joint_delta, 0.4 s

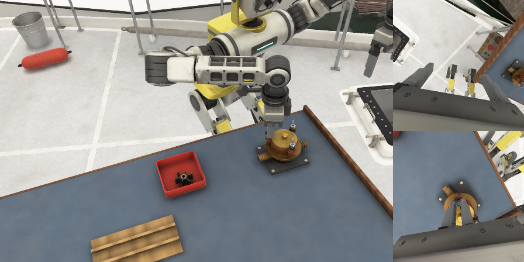R joints 139 49 -122 107 -58 89 0, 396 -227 942, 0 0 -100, -75 66 0, 12. L joints 138 22 -117 74 -47 98 -136, 459 131 1041, 0 0 -100, 0 -100 0, 110. Torso joints 238. Base. Camera 857 -721 1642, -61 34 -72, 55 83 -8

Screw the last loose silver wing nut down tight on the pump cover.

R501500499500501499510516 B500500500
